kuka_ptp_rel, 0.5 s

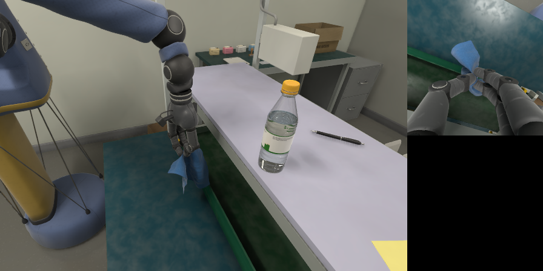R joints -20 119 -5 93 -60 25 0, 610 -801 273, 2 0 -100, -25 97 -1, 0, tips 0 -10 177, 15 6 178, -15 6 178. Torso joints 698. Camera 422 -1328 728, 35 73 -58, 90 -43 1

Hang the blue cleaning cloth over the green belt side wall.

PTP_REL {A1 -0.84, A2 0.25, A3 -0.93, A4 0.47, A5 2.71, A6 -0.90, A7 -7.61}
